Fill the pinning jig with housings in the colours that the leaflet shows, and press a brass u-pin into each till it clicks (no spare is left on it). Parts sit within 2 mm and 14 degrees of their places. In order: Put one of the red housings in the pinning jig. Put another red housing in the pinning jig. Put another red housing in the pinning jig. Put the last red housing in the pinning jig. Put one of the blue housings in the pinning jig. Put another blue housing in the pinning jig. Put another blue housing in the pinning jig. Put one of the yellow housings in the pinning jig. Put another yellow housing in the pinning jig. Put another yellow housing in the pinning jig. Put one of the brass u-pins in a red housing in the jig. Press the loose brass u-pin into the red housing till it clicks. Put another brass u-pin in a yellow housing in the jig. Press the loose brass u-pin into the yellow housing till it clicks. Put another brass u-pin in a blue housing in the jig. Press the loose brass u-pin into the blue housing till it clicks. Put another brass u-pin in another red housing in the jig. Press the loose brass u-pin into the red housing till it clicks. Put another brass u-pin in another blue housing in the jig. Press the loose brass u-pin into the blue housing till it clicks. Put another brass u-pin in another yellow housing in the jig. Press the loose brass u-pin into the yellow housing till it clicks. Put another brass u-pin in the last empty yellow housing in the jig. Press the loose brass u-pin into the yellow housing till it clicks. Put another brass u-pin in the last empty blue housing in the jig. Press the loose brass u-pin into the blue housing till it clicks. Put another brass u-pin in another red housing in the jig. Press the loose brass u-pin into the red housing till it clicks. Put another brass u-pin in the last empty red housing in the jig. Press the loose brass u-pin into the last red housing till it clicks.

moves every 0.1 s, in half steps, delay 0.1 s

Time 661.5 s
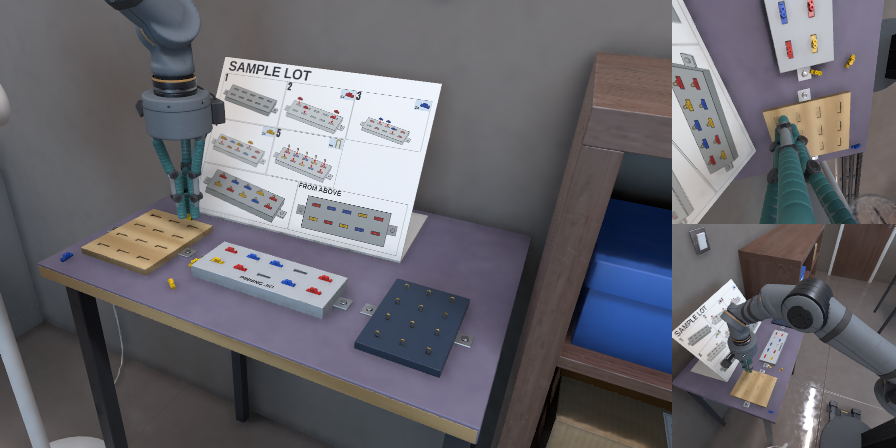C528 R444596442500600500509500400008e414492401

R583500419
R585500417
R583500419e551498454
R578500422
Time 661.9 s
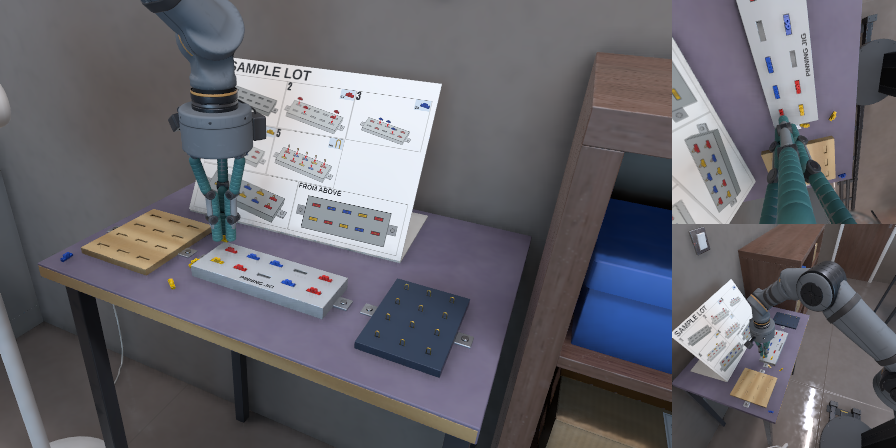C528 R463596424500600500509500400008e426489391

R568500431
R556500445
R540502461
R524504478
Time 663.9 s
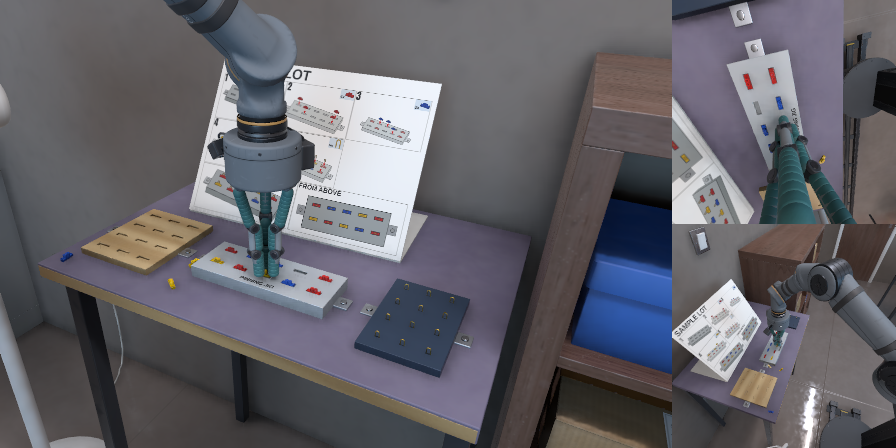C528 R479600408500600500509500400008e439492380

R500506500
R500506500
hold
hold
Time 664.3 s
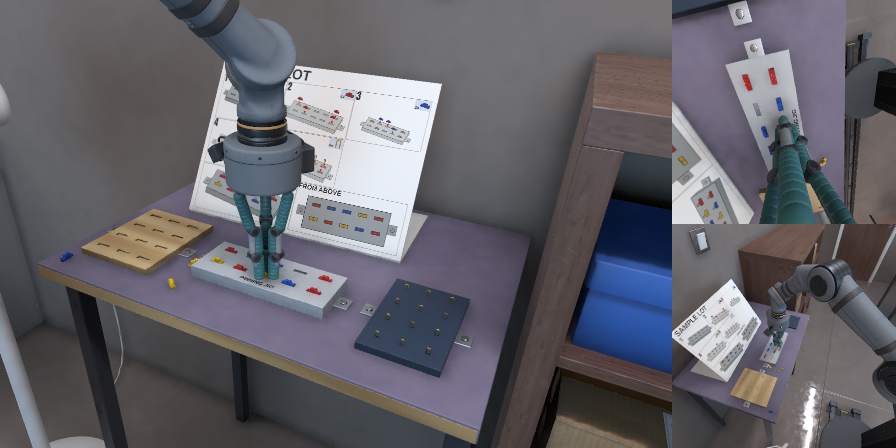C528 R479601408500600500509500400008e440492381

R500500500500500500507
hold
hold
hold
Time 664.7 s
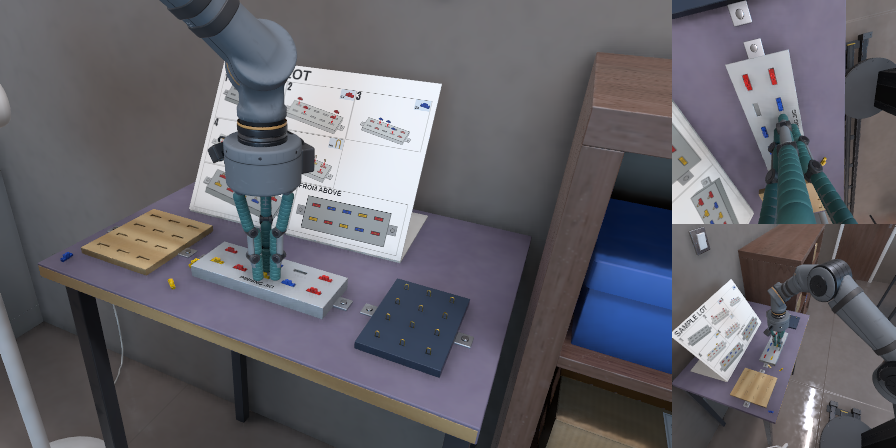C528 R479601408500600500509500400015e440492381

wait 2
R500494500
R500486500500500500511
R498480499
R493478499500504500500
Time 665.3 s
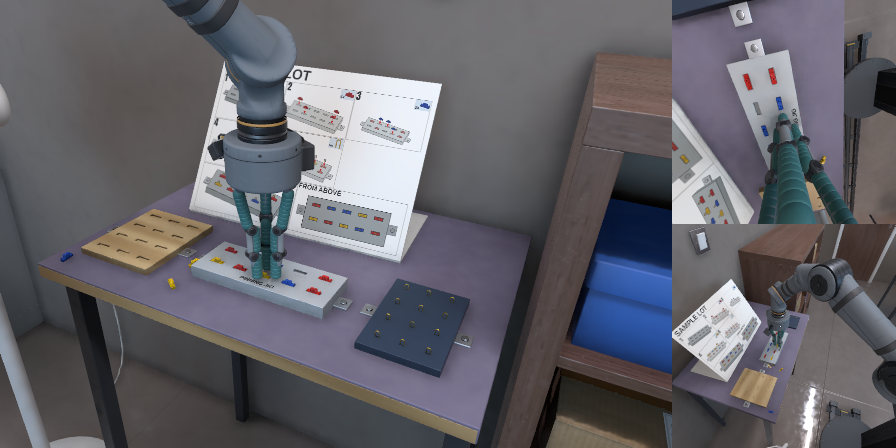C528 R479599408500600500508500400016e439491380

R474484499500512500500
R450492500500522500500
R422498500500534500500
R403500497500544500500
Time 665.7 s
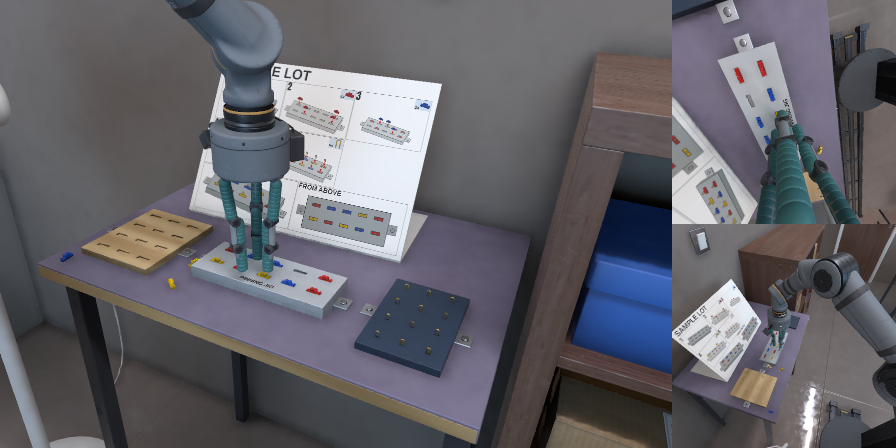C528 R471596408500600501496501400026e431484381

R398500498499548502500
R406498497499544502500
R423500498499536502500
R444502498499526502500
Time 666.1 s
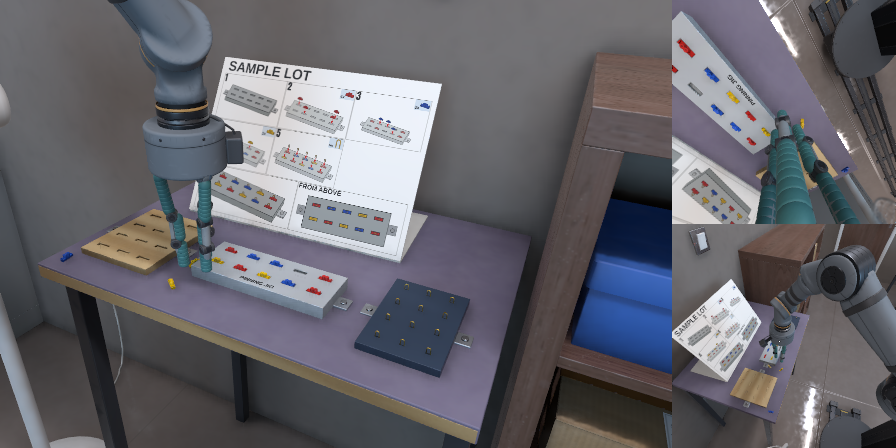C528 R452596408500600501466501406026e420479382

R469506500499516502500
R484510500
R494512501499502502500
R498512499
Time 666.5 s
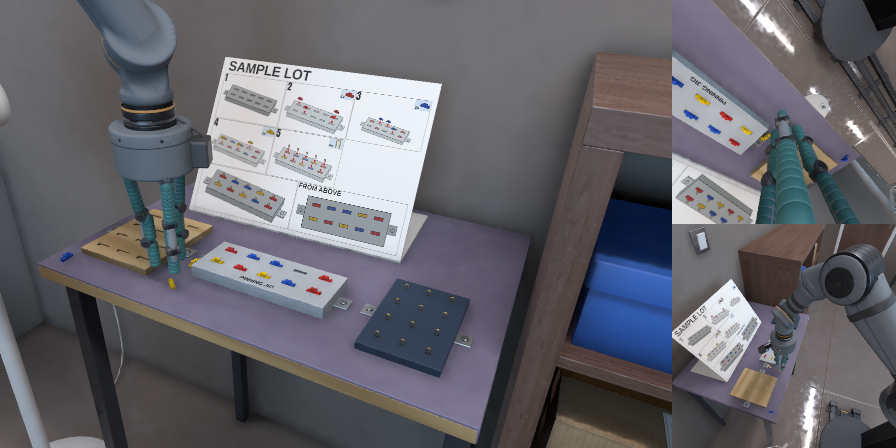C528 R444597407500600500454500411026e415477383

hold
hold
hold
hold
hold
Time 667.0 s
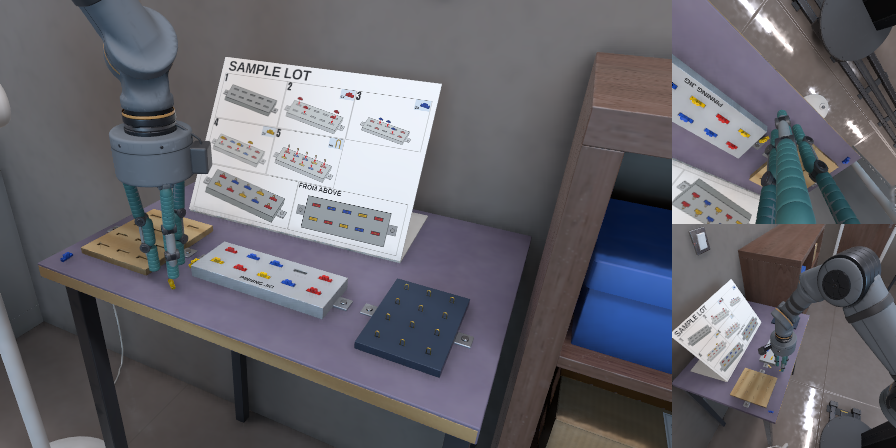C528 R444598407500600500453500412026e416478384

R500512500500500500489
R500522500500502500500
R502522501
R502518501
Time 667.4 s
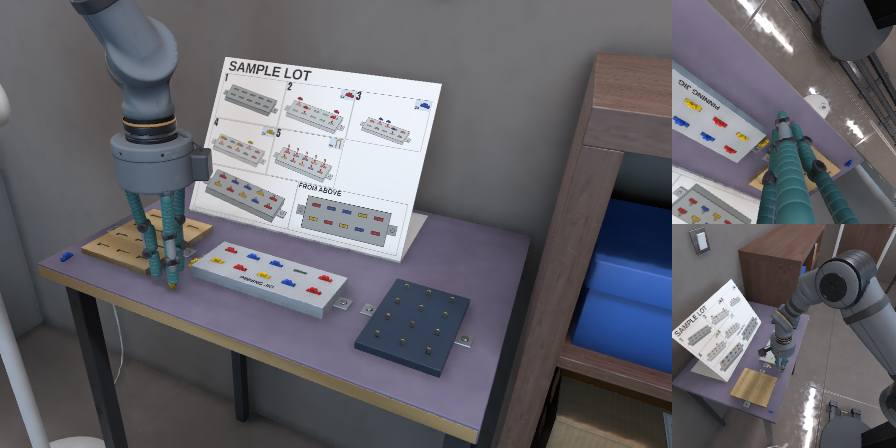C528 R444601407499600500453500412019e416480384

R500512500
R500508500
R500506500
R500504500
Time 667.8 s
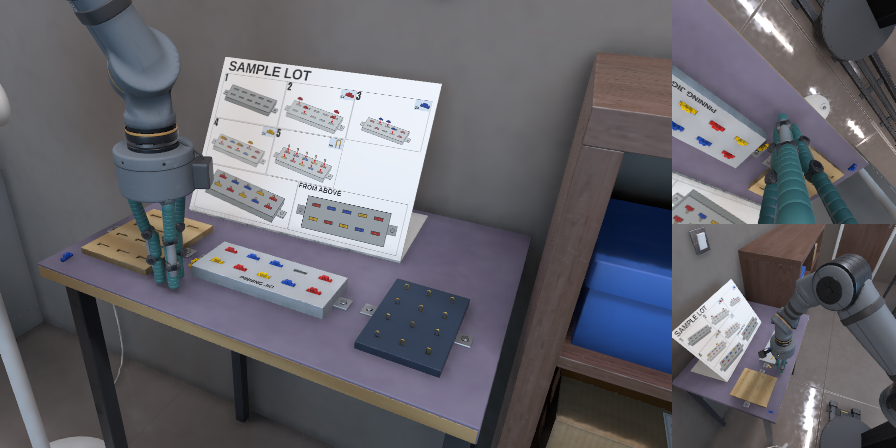C528 R444604407500600500453500412015e417482385

R500502500
R500502500500502500493
hold
R500500500
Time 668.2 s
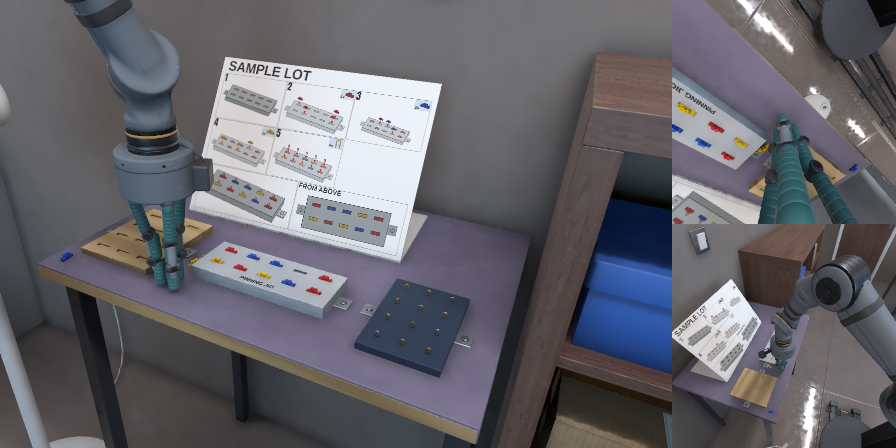C528 R444604407500600500452500412012e418483385

hold
R500500500500498500497
hold
hold
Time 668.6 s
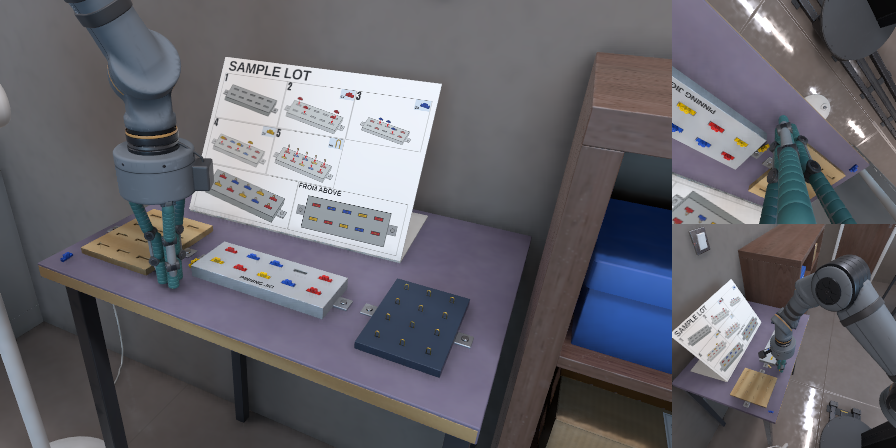C528 R444604407500600500452500412008e418483385

hold
R500500500500500500507
hold
hold
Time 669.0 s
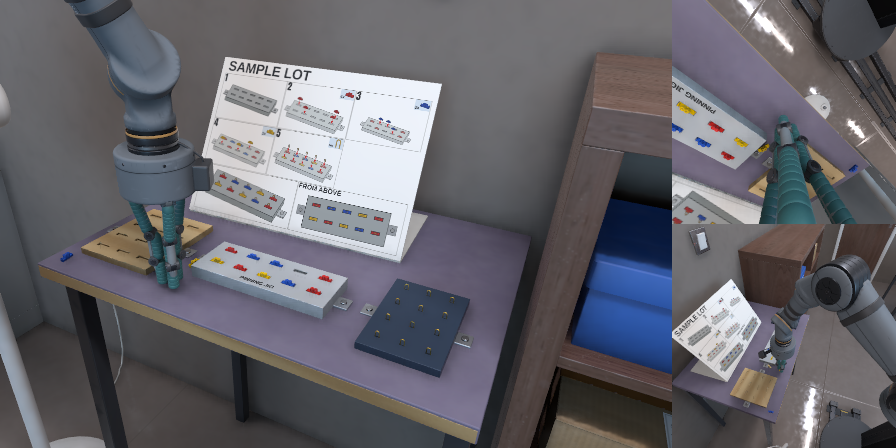C528 R444604407500600500453500412012e418483385

hold
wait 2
R500492500
R500484500
R500478500
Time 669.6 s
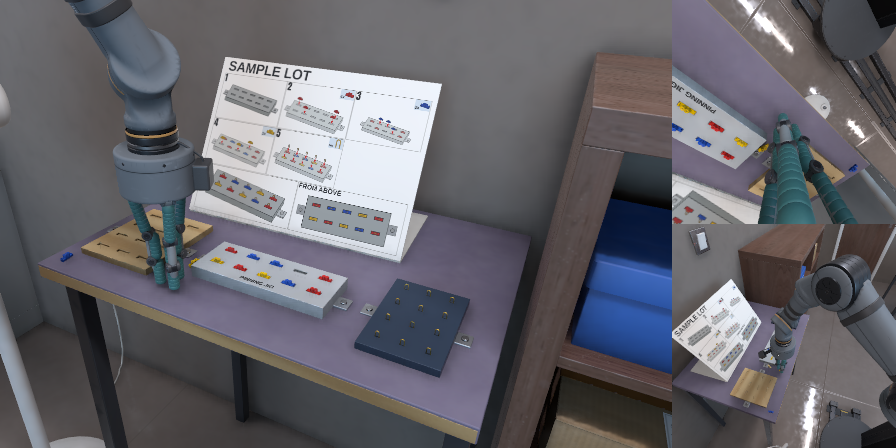C528 R444604408500600500453500412015e417482385

R500474500
R500480500
R500488500500500500511
hold
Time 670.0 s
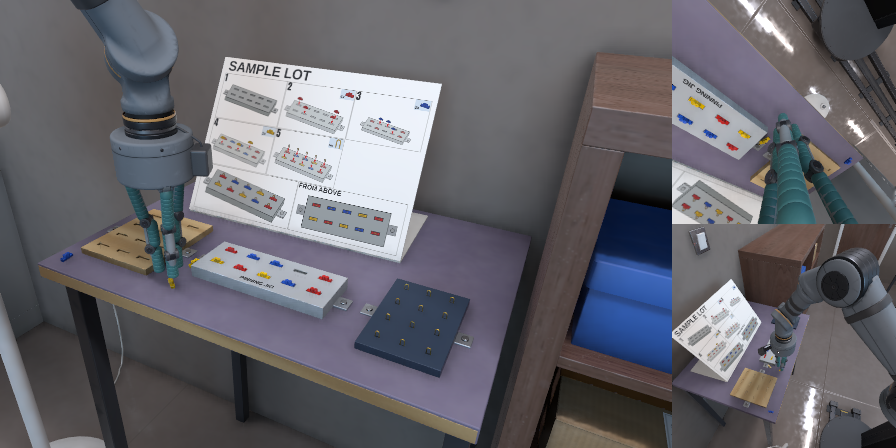C528 R444599407500600500453500412015e416479384

hold
hold
hold
hold
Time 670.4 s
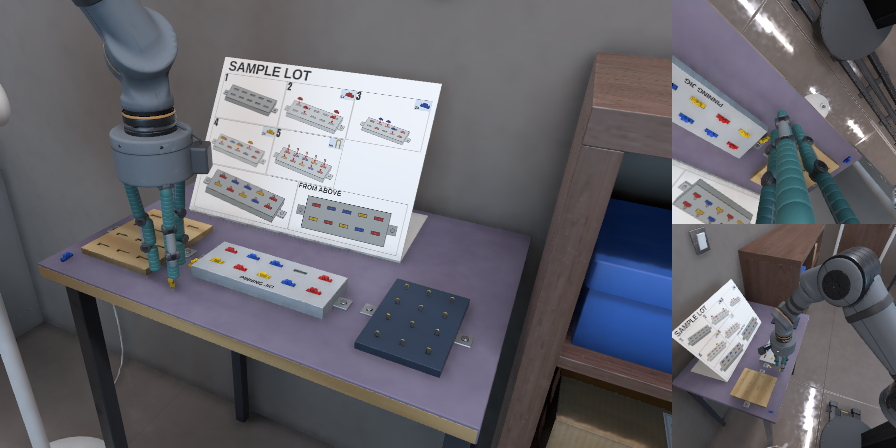C528 R444598407500600500453500412026e416478384

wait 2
R499510502500504500489
R499520502500508500500
R499522502500506500500
R502518501500504500500
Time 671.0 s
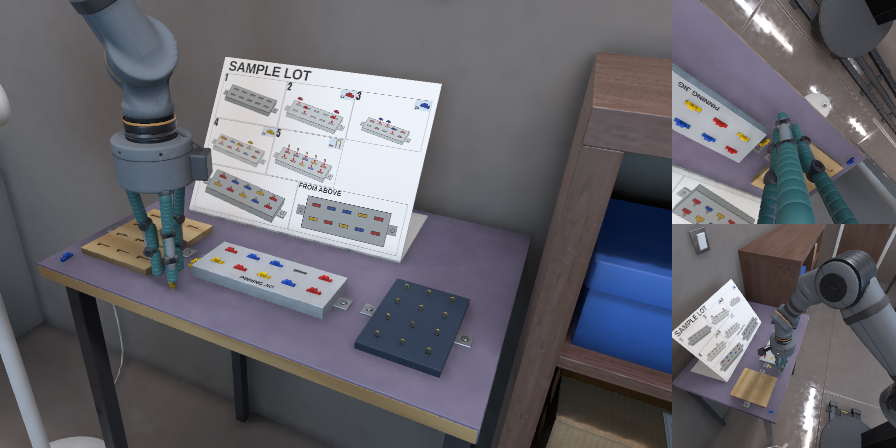C528 R444602408500600500449500414015e416481385

R500514500
R500508500
R500506500
R500504500
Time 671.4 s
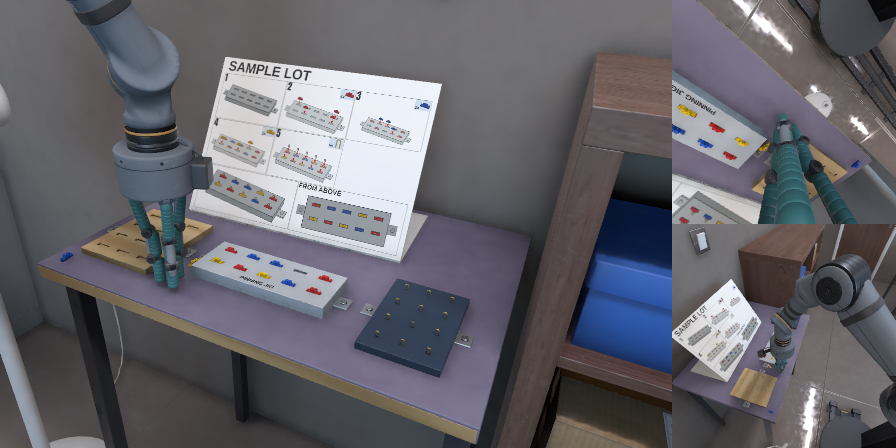C528 R444604408500600500449500414015e417482385

R500502500
R500500500500500500493
hold
hold
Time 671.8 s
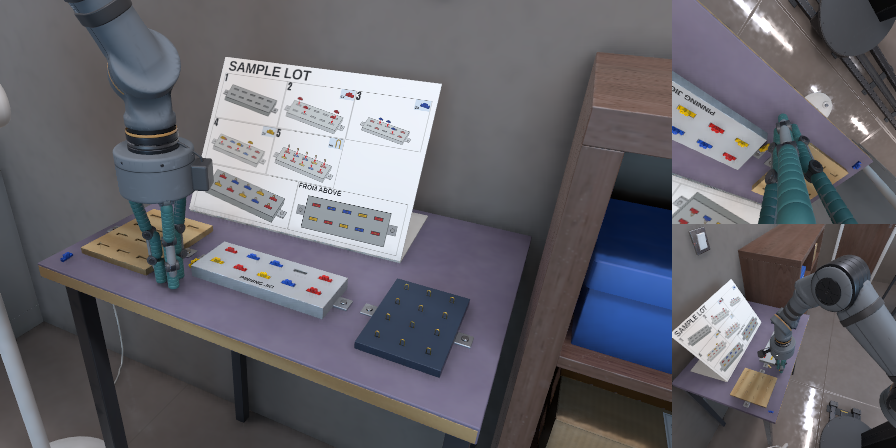C528 R444604408500600500449500414011e417483386

hold
R500500500500500500497
hold
hold
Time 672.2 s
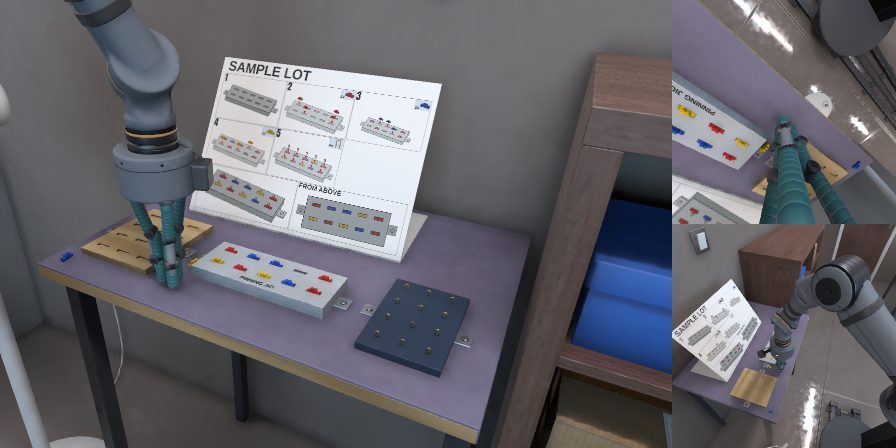C528 R444604408500600500449500414008e417482386

hold
R500500500500500500507
hold
hold
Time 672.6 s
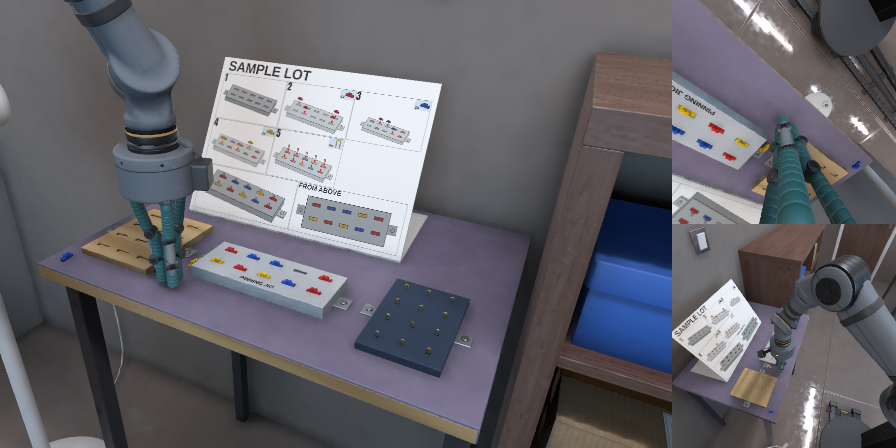C528 R444604408500600500449500414010e417482386

hold
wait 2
R500494500
R500484500
R498478499
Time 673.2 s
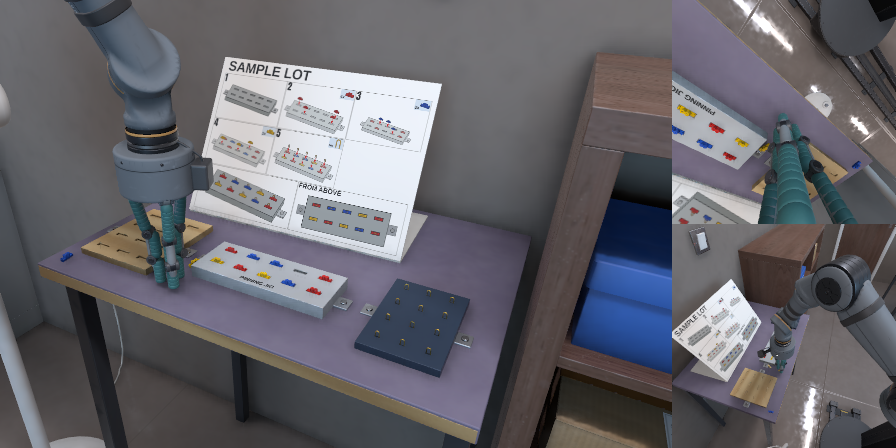C528 R444604408500600500449500414015e417482385

R500476500
R500480500
R500488500500500500511
R500496500
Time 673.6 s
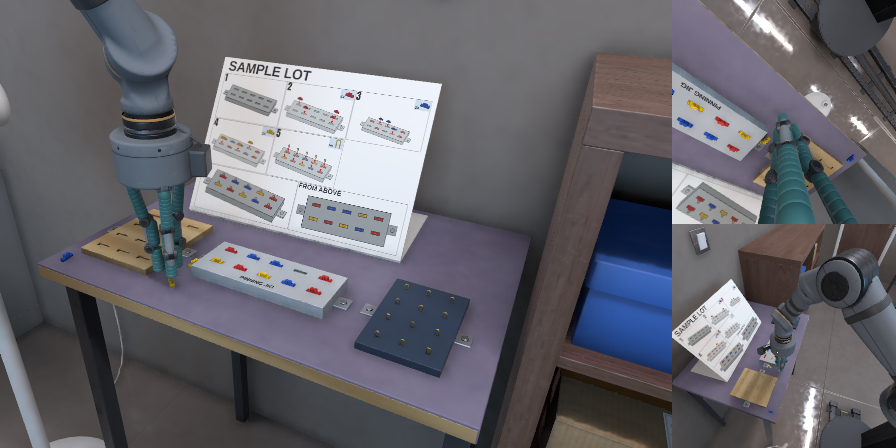C528 R444599408500600500449500414015e415479384

hold
hold
hold
hold
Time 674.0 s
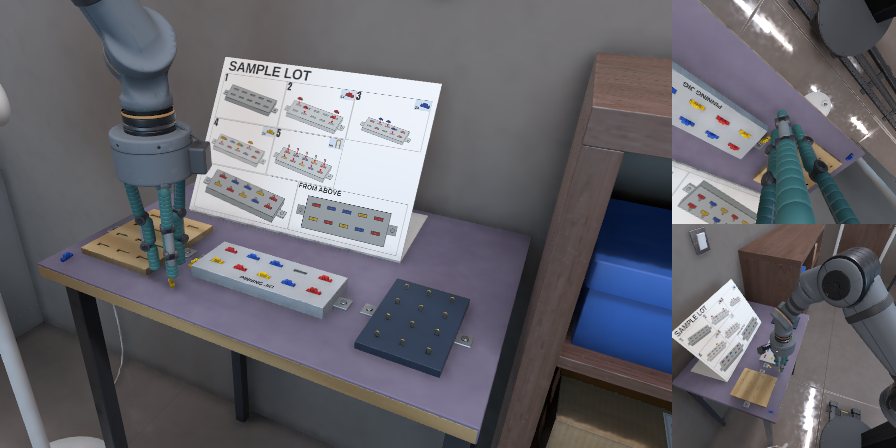C528 R444598408500600500449500414026e415478384

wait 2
R500510503500502500489
R500520503
R500522503
R499518502
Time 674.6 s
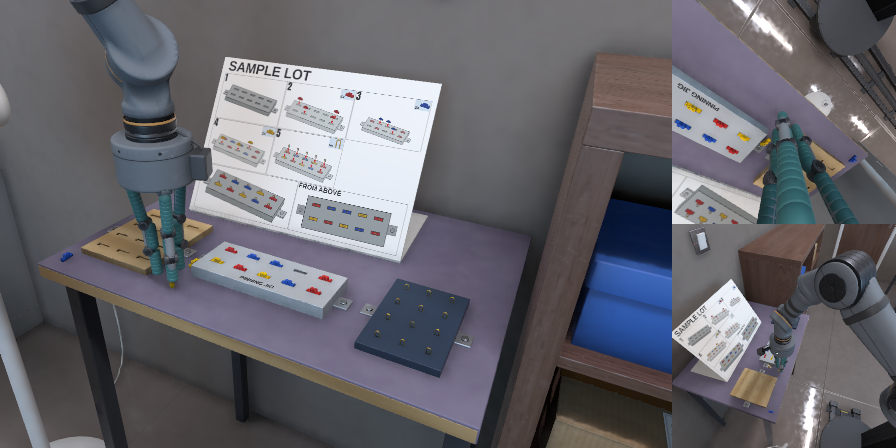C528 R444601408500600500448500415017e416480385

R497514500
R500508500
R502506501
hold
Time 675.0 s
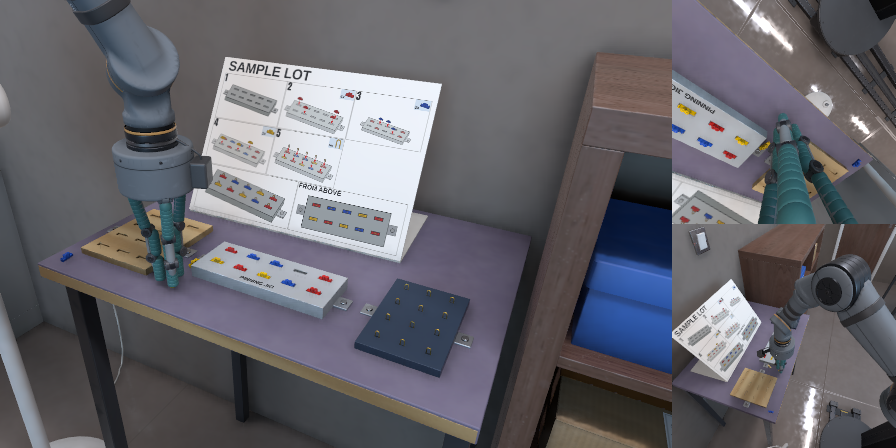C528 R444604408500600500448500415015e417482386

R500502500
R498500499500500500493
hold
R500500500
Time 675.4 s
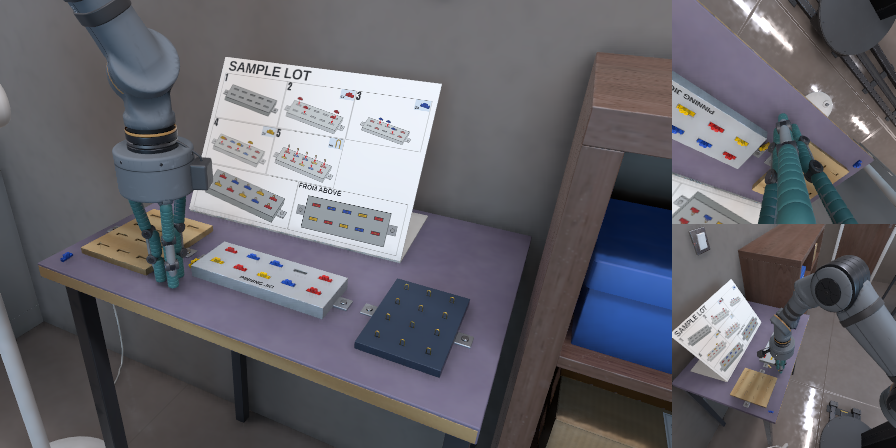C528 R443604408500600500448500415012e417483386

hold
hold
R500500500500500500497
hold
hold
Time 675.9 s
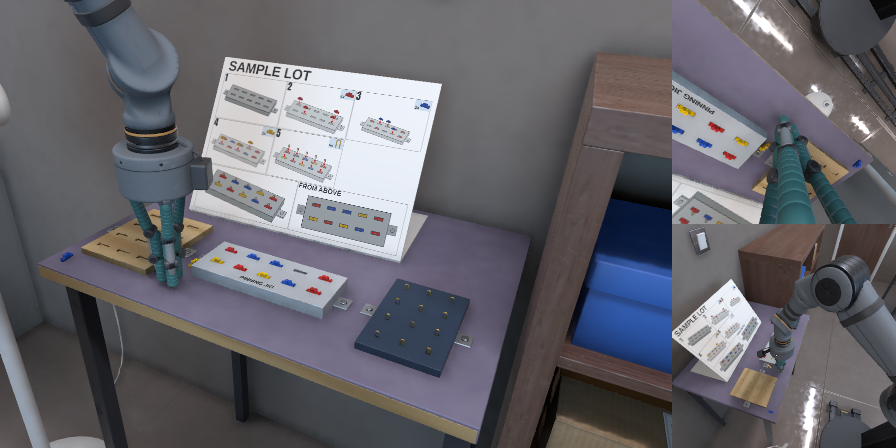C528 R444604408500600500448500415009e417482386

R500492500
R500482500
R501472498
R506466499500498500500
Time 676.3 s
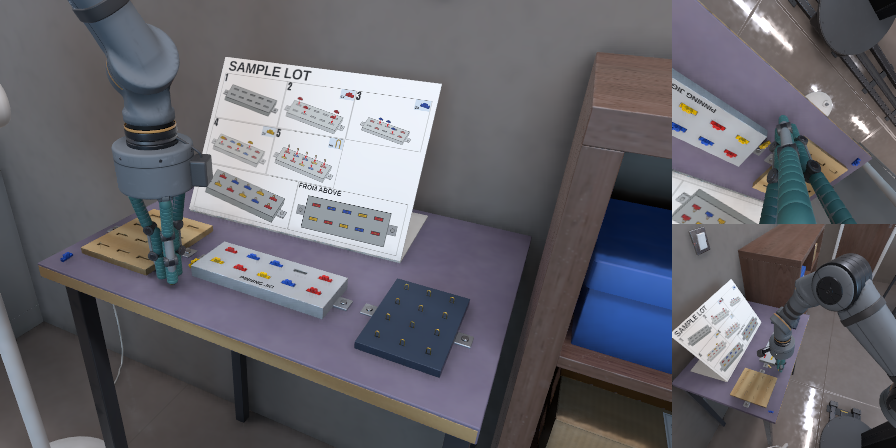C528 R444602408500600500448500415008e416480385

R517470501500494500500
R536478504500486500500
R567490507500474500500
R596498507500464500500
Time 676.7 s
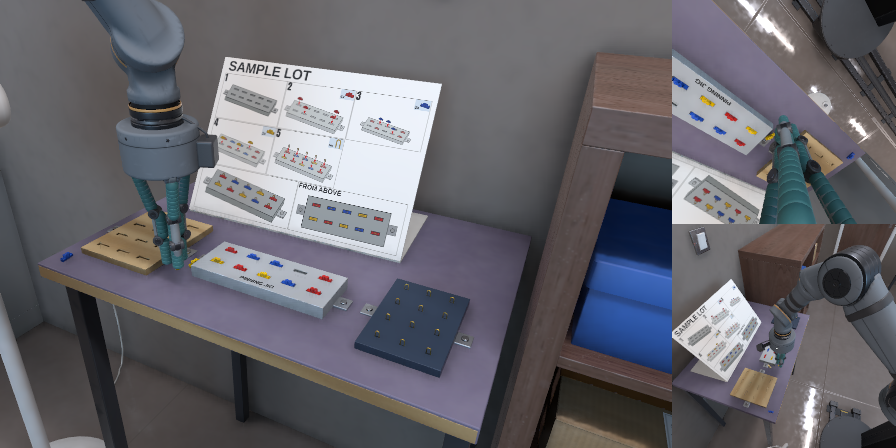C528 R447596409500600500452500412008e417478383

R613502508499458502500
R619500511500456500500
R613500511501458498500
R604500509503460500500
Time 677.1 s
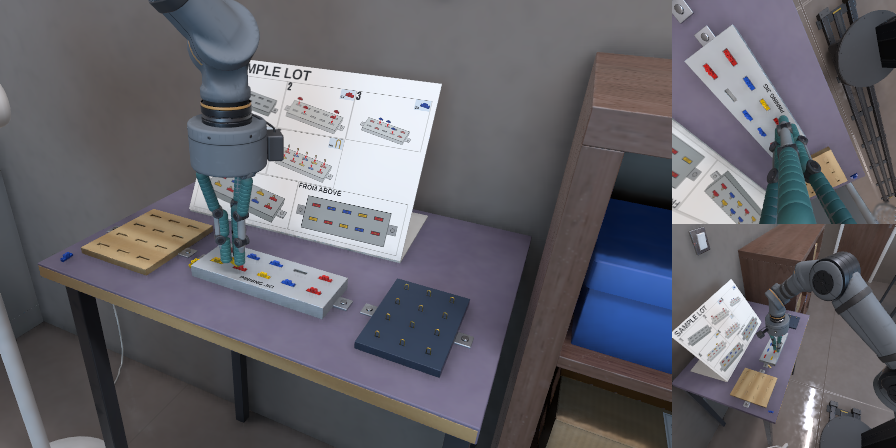C528 R470596411499600499481499402008e433487382

R583500507503468500500
R563502506501476498500
R537502505503486497500
R519504503503494497500
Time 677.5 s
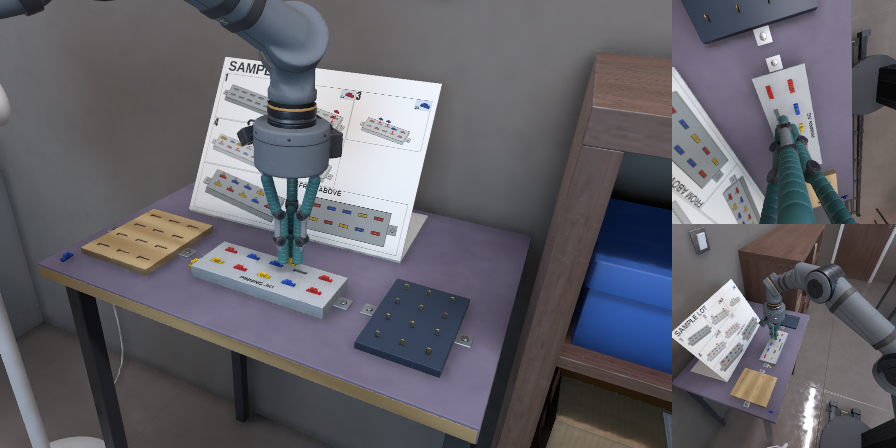C528 R489596412499600499505499400008e446499380

R507506504501498498500
R503508503
hold
hold
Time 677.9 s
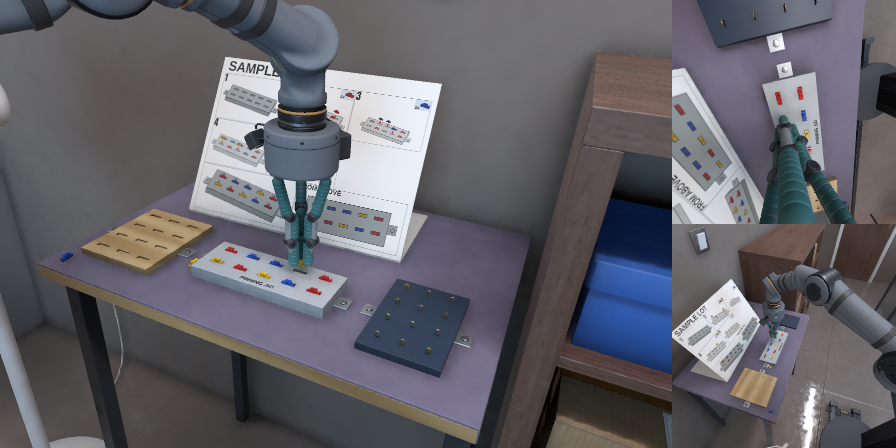C528 R491597413500600500509500400008e448501380

hold
hold
hold
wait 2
R500504500
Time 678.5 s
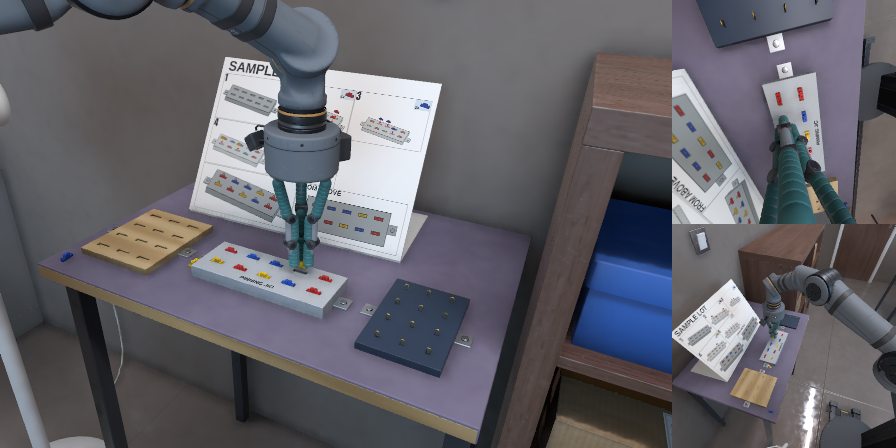C528 R491597413500600500508500400008e447501380

R500510500
R500510500
R500508500
R500506500
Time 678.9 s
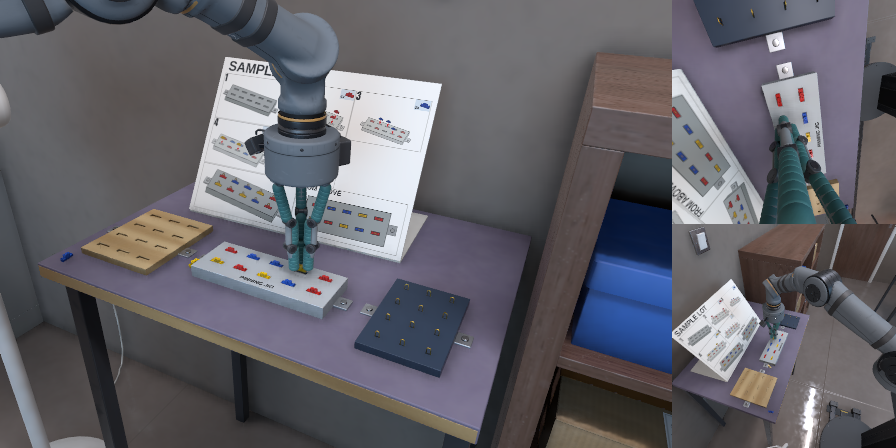C528 R491599413500600500508500400008e448502380

R500506500
R500508500
R500508500
hold
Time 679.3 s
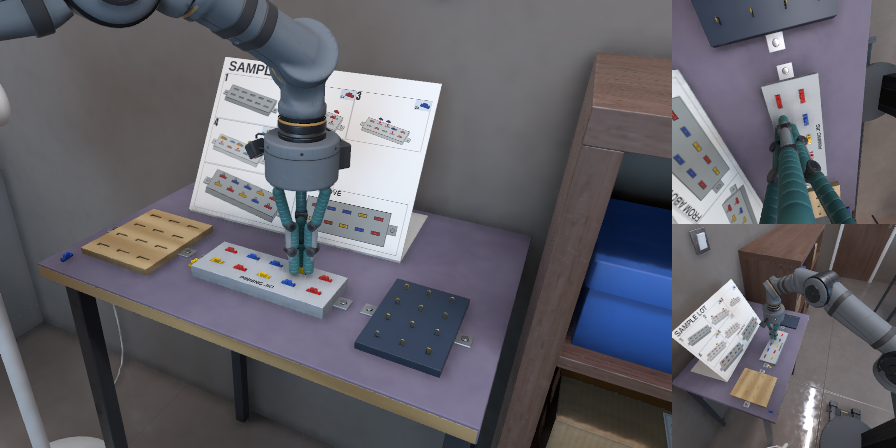C528 R491600412500600500508500400008e448503380

hold
R500502500500498500507
hold
hold
hold
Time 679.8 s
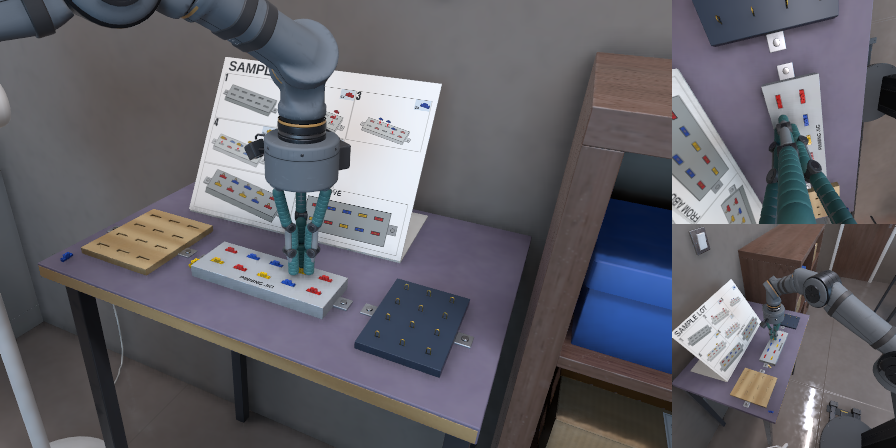C528 R491601412500600500509500400015e448503380

hold
hold
R502490501
R500480500500500500507
R500470500
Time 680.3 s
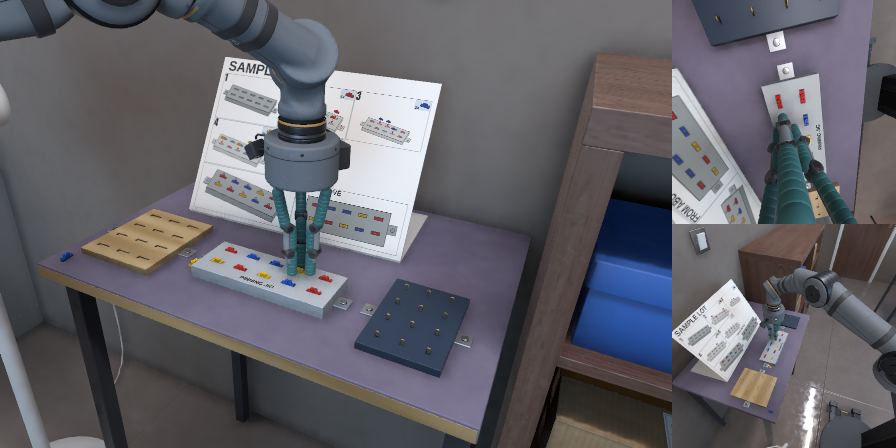C528 R492600413500600500509500400015e448503380

R498466499500496500500
R497474495500480500500
R495484491500462500500
R492494485499444502500
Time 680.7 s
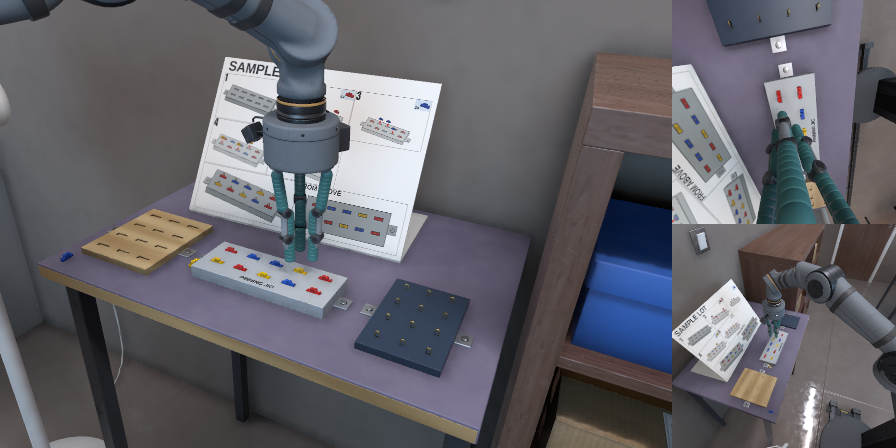C528 R491593412500600500519500402022e447497379

R488498480499430502500
R488500477500424500500
R488500477500422500500
R487500478500422500500
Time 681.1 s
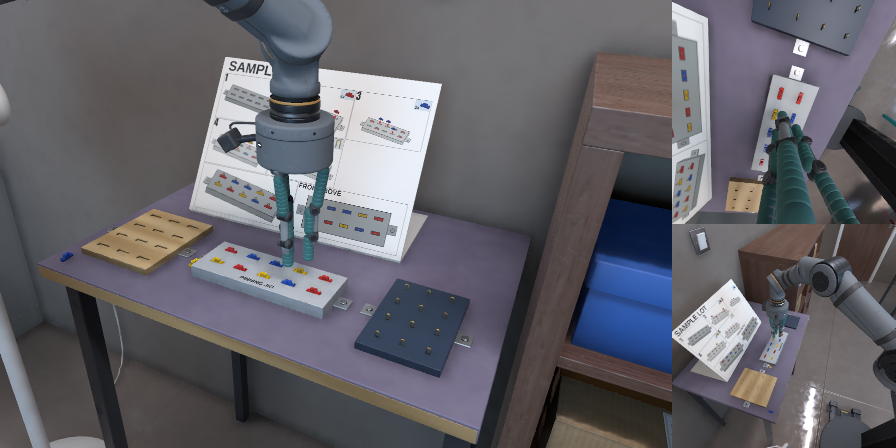C528 R489593408500600500561500421022e446492377

R487500478500420500500
R487500478499420502500
R488500477497422500500
R488500477500422500500
